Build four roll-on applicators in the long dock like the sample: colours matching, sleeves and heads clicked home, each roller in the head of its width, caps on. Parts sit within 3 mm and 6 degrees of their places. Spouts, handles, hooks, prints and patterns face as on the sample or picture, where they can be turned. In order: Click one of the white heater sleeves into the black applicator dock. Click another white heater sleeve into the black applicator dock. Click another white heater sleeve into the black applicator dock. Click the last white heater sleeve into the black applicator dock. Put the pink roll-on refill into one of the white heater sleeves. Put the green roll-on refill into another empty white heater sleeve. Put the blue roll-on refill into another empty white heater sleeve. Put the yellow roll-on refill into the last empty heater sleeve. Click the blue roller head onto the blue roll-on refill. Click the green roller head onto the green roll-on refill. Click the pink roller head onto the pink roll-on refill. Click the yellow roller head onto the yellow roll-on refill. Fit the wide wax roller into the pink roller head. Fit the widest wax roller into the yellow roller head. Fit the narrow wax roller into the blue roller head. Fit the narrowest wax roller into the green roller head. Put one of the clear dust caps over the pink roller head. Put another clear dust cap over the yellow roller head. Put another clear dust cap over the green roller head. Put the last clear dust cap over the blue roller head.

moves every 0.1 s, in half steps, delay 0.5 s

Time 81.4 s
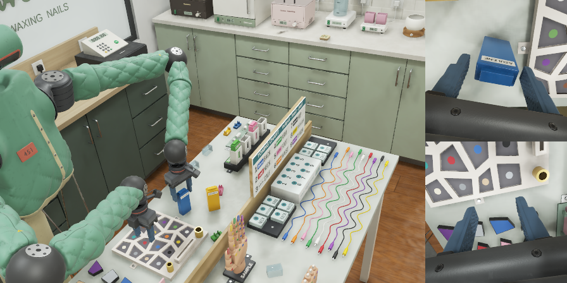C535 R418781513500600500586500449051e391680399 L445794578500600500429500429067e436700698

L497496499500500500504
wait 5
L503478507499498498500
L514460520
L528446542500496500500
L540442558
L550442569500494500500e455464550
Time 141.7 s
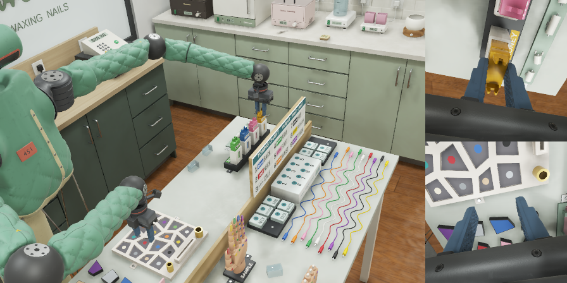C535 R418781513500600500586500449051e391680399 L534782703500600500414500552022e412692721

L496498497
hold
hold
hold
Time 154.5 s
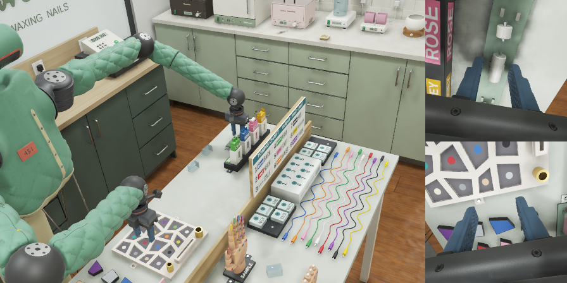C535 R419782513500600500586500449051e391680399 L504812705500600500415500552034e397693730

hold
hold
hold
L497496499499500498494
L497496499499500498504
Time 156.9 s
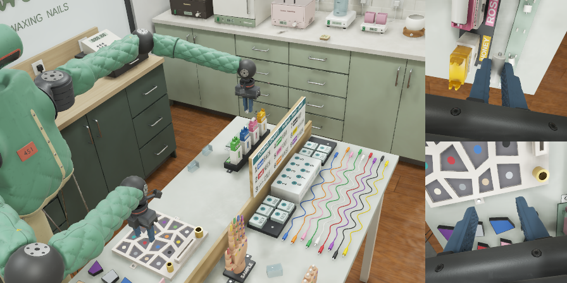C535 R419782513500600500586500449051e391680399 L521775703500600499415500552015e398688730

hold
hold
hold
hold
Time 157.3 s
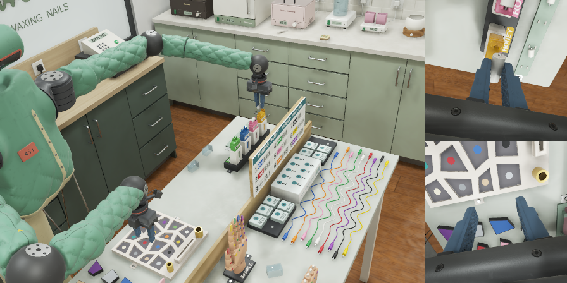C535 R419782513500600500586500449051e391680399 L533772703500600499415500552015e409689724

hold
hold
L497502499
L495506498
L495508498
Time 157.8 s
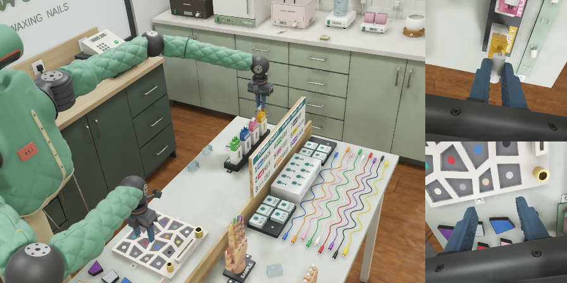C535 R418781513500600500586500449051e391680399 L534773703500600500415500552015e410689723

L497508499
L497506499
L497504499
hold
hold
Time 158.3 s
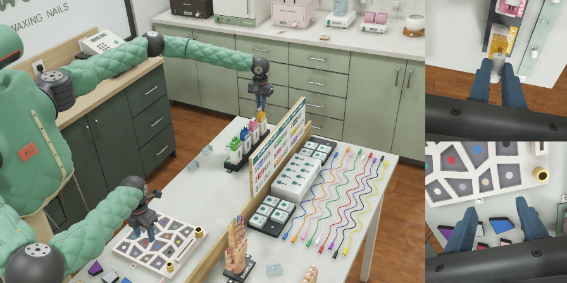C535 R419781513500600500586500449051e391680399 L534774703500600499415500552015e410689723

hold
hold
L496500497
L496506497
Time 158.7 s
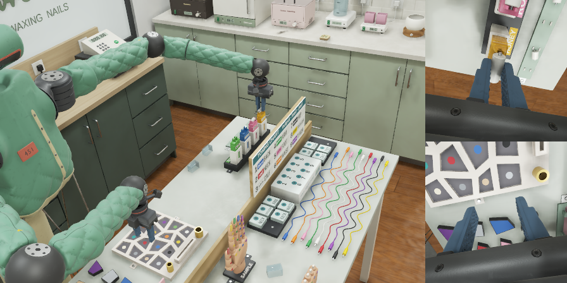C535 R419781513500600500586500449051e391680399 L534776703500600500415500552015e410690722

L497508499
L497506499
hold
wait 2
L497496499500500500519
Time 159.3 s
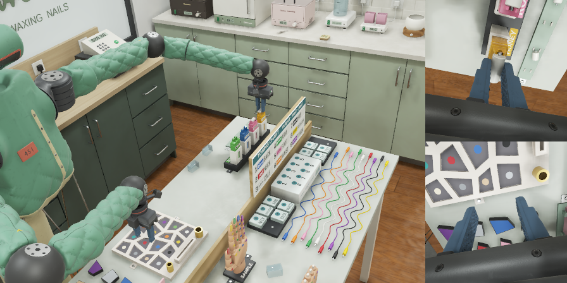C535 R418781513500600500586500449051e391680399 L533777703500600500415500552015e411690722

hold
hold
hold
hold
hold
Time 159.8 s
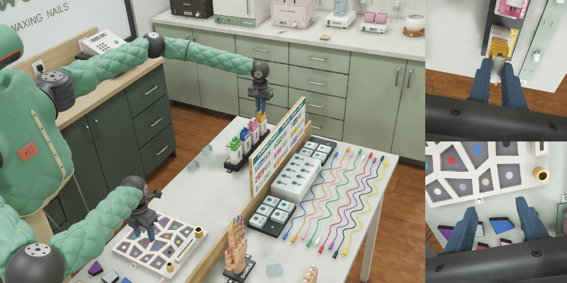C535 R419781513500600500586500449051e391680399 L534779703500600500415500552015e411691722

L495484498
L496464500500498500500
L489448505500496500500
L482440513500494500500
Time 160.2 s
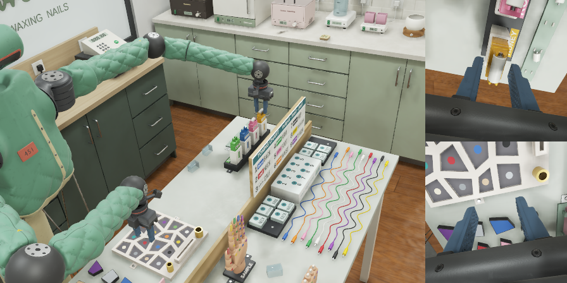C535 R419781513500600500586500449051e391680399 L534779703500600499415500552034e411691722

L470452525500490500500
L459478535500484500500
L448512544500480500500
L443542548500478500500
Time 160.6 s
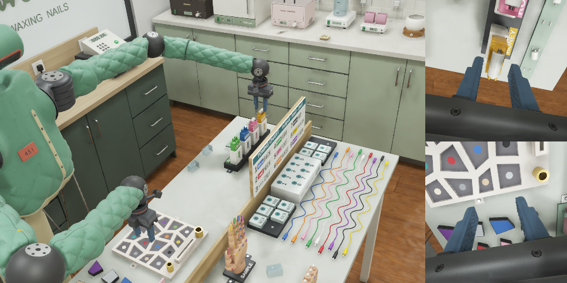C535 R419781513500600500586500449051e391680399 L533775703500600499414500551034e410690722

L447564547500480500500
L457580535500484500500
L468590526500488500500
L479592516500492500500e526514486
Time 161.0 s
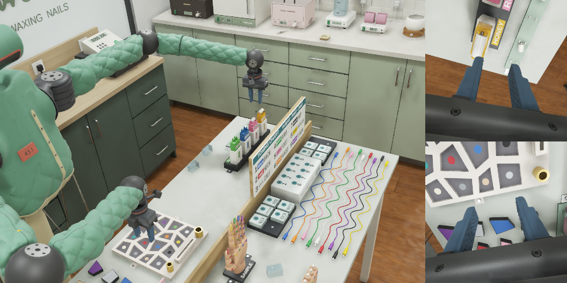C535 R418781513500600500586500449051e391680399 L527768709500600500410500543034e403688727

L484590512502494499500
L490576507
L492560502
L496540500500500500500
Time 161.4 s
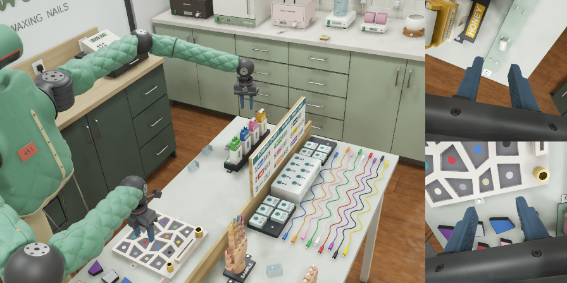C535 R418781513500600500586500449051e391680399 L517783718500600499405500531034e396689731

L497520499
L495506498
hold
L497494499
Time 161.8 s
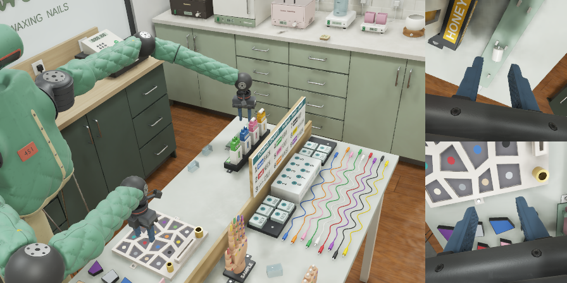C535 R419782513500600500586500449051e391680399 L514802721500600500404500527034e398692730

hold
L497502499500498500500
L497516499500496500500
L497524499500494500500
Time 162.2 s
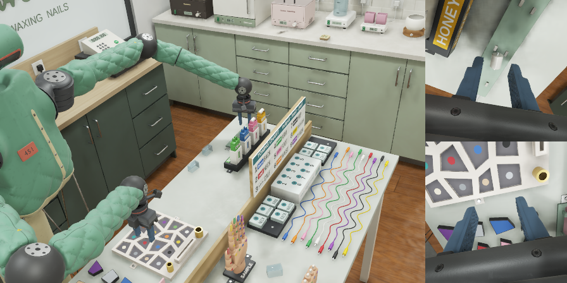C535 R419781513500600500586500449051e391680399 L514807721500600500404500527034e400693729

L498520501
L498512501
hold
L496496497
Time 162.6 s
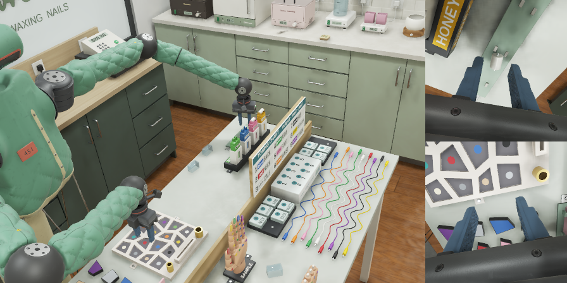C535 R418781513500600500586500449051e391680399 L514808721500600500404500526034e400694728

hold
hold
L497496499500500500476
hold
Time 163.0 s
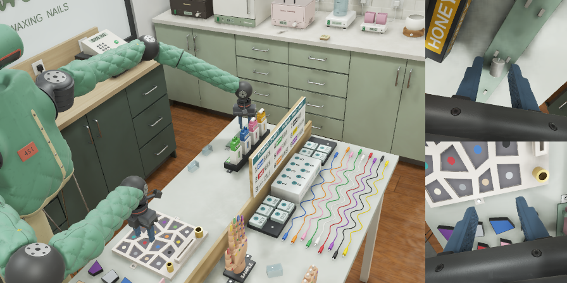C535 R419781513500600500586500449051e391680399 L514812721500600500403500524034e402695727

hold
hold
hold
L496494497500500500494
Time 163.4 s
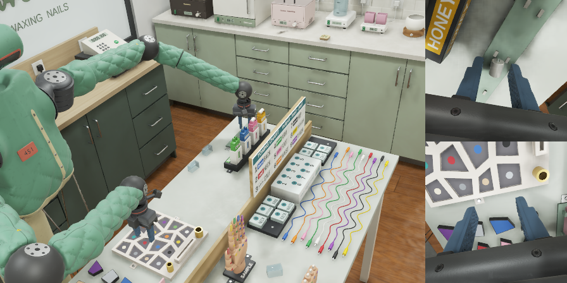C535 R418781513500600500586500449051e391680399 L514812721500600500403500524034e402695727

L496494497500500500504
hold
L497496499
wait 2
L497476499
L498452496
L497428488502502499500
L493412481500504500500
L495404469500506500500
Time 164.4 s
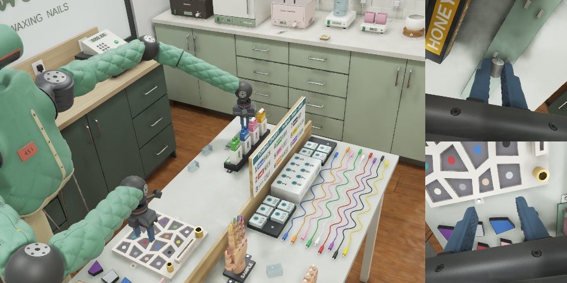C535 R419781513500600500586500449051e391680399 L514812721500600500403500524015e402695727

L496414458500506500500
L496420444500508500500
L496428434498510501500
L493440424498512501500
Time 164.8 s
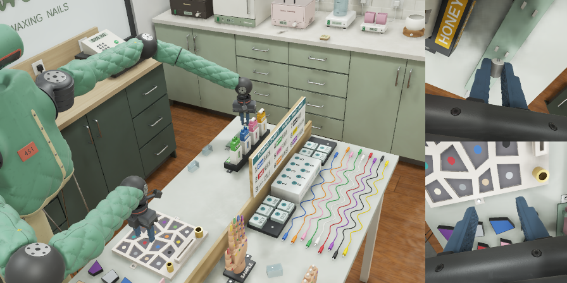C535 R419781513500600500586500449051e391680399 L514804720500600500403500525015e399693729

L493448413500514500500
L491458405500516500500e529496487
L492464402500516500500e538496482
L493468400500516500500
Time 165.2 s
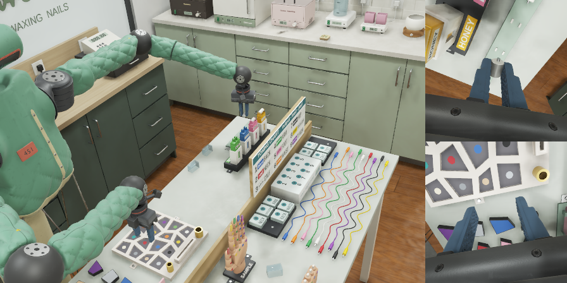C535 R418781513500600500586500449051e391680399 L514786711500600500404500529015e394689732

L493474404498514501500
L491482414498512501500
L493492428500512500500
L495502452500508500500
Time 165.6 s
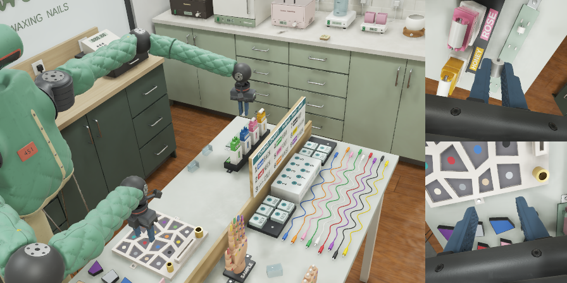C535 R419781513500600500586500449051e391680399 L513776694500600500408500539015e395688732

L496510473500504500500
L496508491
hold
hold
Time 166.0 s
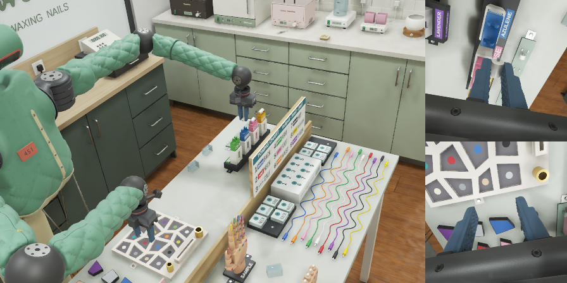C535 R419781513500600500586500449051e391680399 L512771674500600500412500548015e400688729

hold
hold
hold
hold
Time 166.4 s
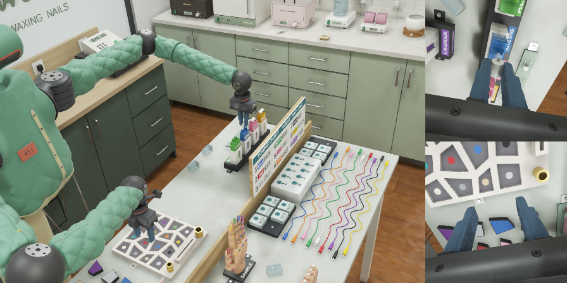C535 R419781513500600500586500449051e391680399 L512773667500600500415500552015e403688727

L497502499
L497506499
L497508499
L497506499
L497506499
L497504499
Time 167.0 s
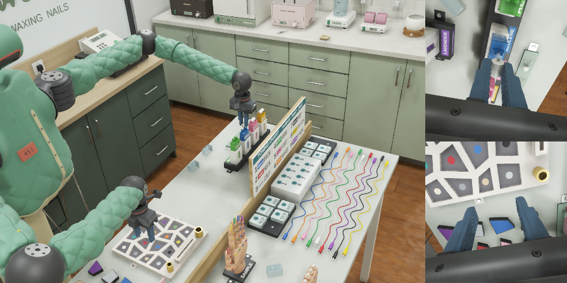C535 R419781513500600500586500449051e391680399 L512773667500600500415500552015e403688727

hold
hold
hold
L496500497
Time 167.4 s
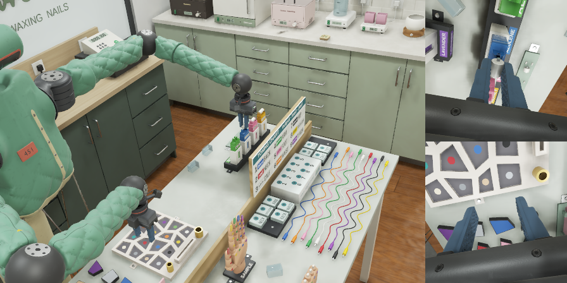C535 R419781513500600500586500449051e391680399 L512775667500600500414500552015e403689727

L496506497
L497508499
L497506499
hold
hold
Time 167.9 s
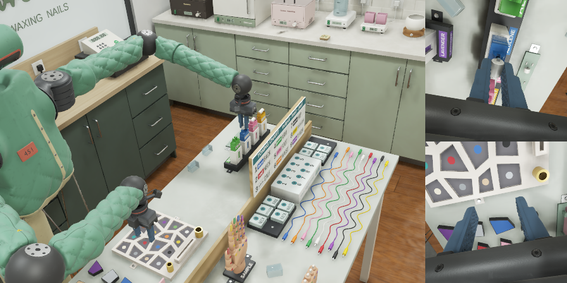C535 R419781513500600500586500449051e391680399 L512776667500600500414500552015e403689727

L497496499
hold
L497496499500500500519
hold
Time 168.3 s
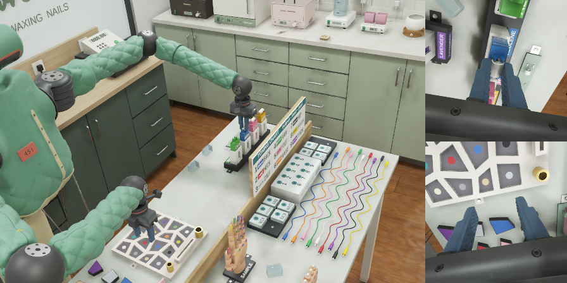C535 R419781513500600500586500449051e391680399 L512778667500600500414500552015e404689727

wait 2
L496492497
L496476500
L495458504
L489448514500498500500
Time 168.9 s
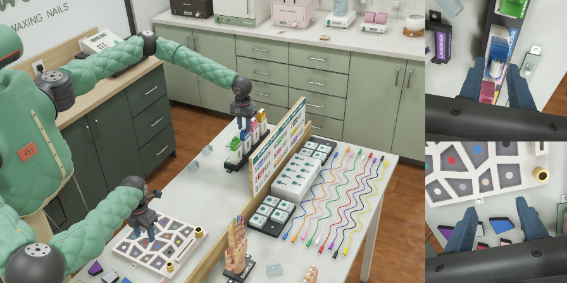C535 R419781513500600500586500449051e391680399 L512778667500600500414500552034e404690727

L483452525
L478474543500496500500
L472502555500494500500
L467532566500492500500
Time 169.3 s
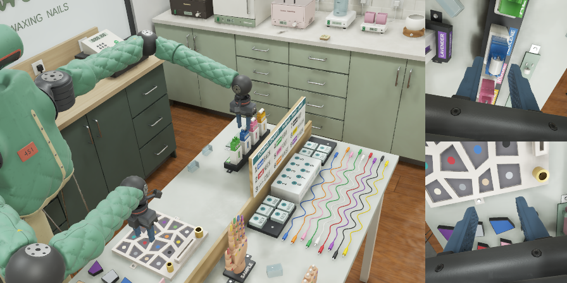C535 R419782513500600500586500449051e391680399 L512776667500600500415500552034e403689727

L465554567500494500500
L468570564500494500500
L472578555502494499500
L478584539502496499500
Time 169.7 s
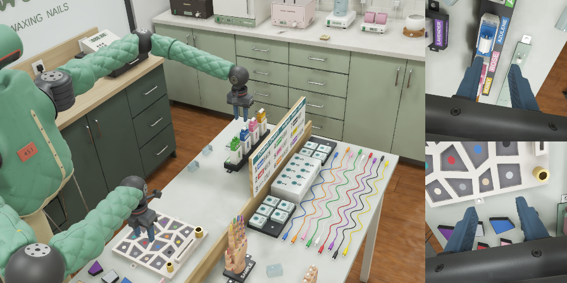C535 R418781513500600500586500449051e391680399 L508769674500600500413500550034e398688730

L482590528500496500500
L489582518
L493564510
L495548504e533512485
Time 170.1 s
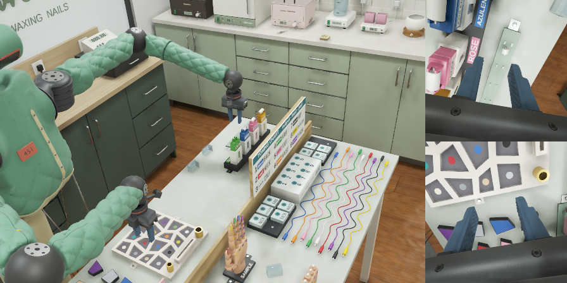C535 R418781513500600500586500449051e391680399 L502782688500600500411500546034e390688734

L496530500e529504487
L497510499e519506489
Le518506492
hold
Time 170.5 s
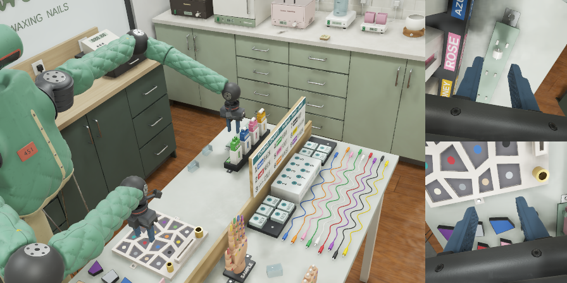C535 R419782513500600500586500449051e391680399 L499800694499600500410500544034e391690734

hold
L499510498502498499500
L499522498502496499500
L498524501
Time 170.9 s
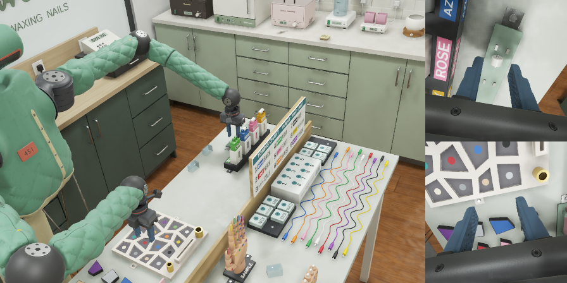C535 R419781513500600500586500449051e391680399 L499807694500600500410500544034e393691732

L498516501
L497508499
hold
hold
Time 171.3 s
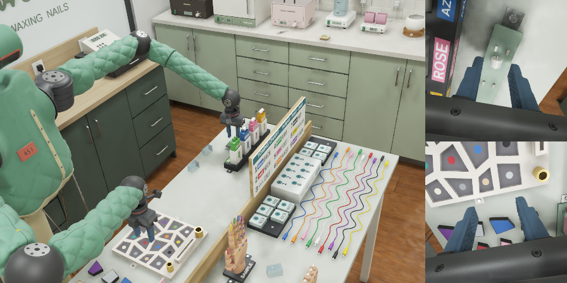C535 R418781513500600500586500449051e391680399 L499809694500600500410500543034e394691732

hold
L497494499499500498478
hold
L497496499
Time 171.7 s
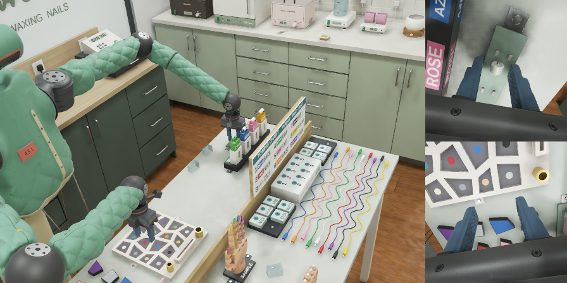C535 R419781513500600500586500449051e391680399 L499812695500600501409500542034e395692731

hold
hold
hold
L496476497
L497450495
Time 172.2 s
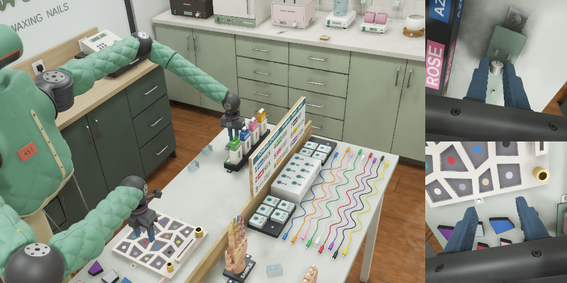C535 R419781513500600500586500449051e391680399 L499812695501600500409500542015e395692731

L498424490
L496406482
L497402470501502502500
L498406457501504502500
L500414443500504500500
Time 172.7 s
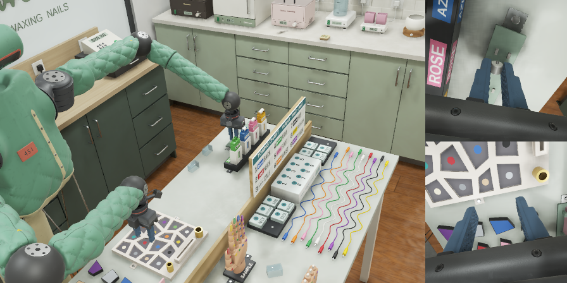C535 R419782513500600500586500449051e391680399 L499809694501600500409501542015e394692732

L502424428500504500500
L501438416498506501500
L500450410498508501500
L501456402500508500500
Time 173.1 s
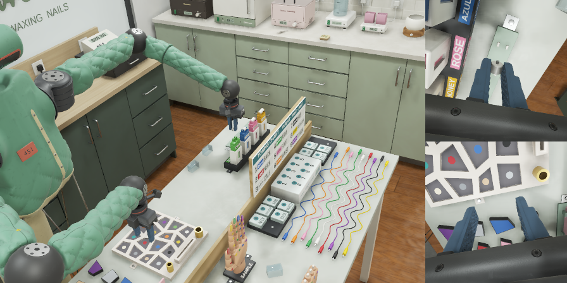C535 R418781513500600500586500449051e391680399 L499791690500600501410500543015e389689734

L500464401500508500500
L500476410500506500500e557498471
L500486423500504500500e551498472
L498498448499504498500
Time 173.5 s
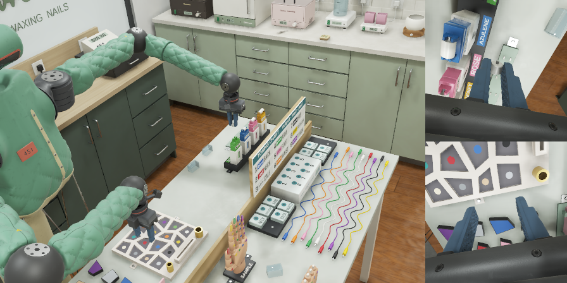C535 R419782513500600500586500449051e391681399 L500777674500600500411500546015e391688733

L497510470
L497508488
hold
hold
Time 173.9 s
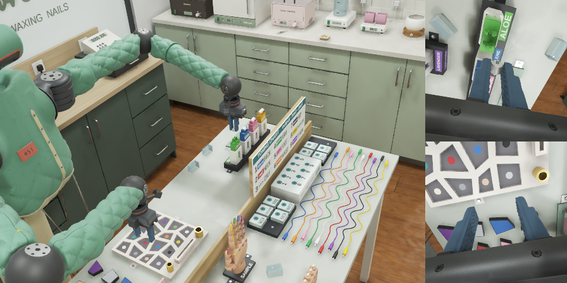C535 R419782513500600500586500449051e391680399 L500771655500600500414500551015e399688729

hold
hold
hold
hold
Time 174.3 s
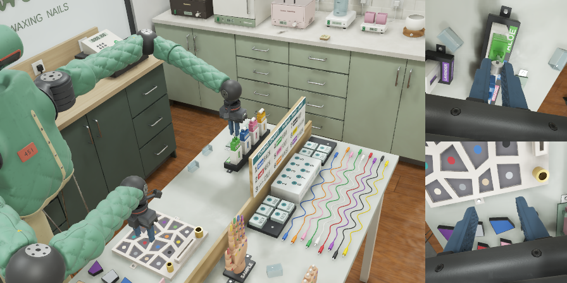C535 R419781513500600500586500449051e391680399 L501773649501600500415501552015e403688727

L497500499
L497506499
L497510499
L497508499
L497506499
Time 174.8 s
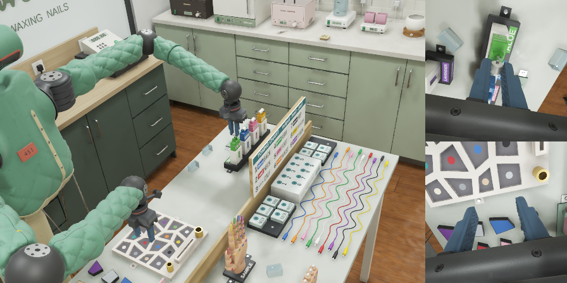C535 R419781513500600500586500449051e391681399 L501772649501600500415501552015e403688727

L497504499
hold
hold
hold
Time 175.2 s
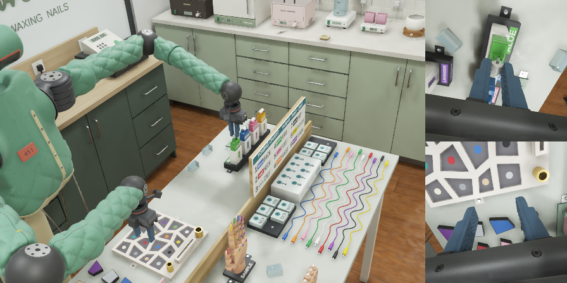C535 R419781513500600500586500449051e391681399 L501775649501600500415501552015e404688727

L497500499
L497506499
L497506499
L497504499
hold
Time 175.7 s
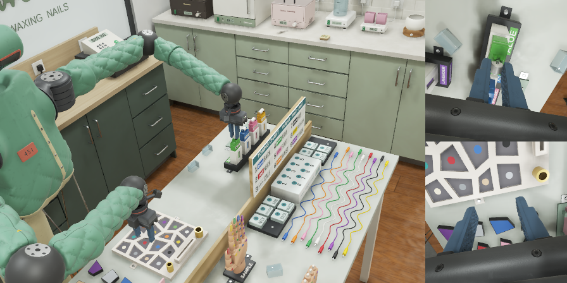C535 R419781513500600500586500449051e391681399 L501776649501600500415501552015e404689727

hold
hold
L497496499500500500531
hold
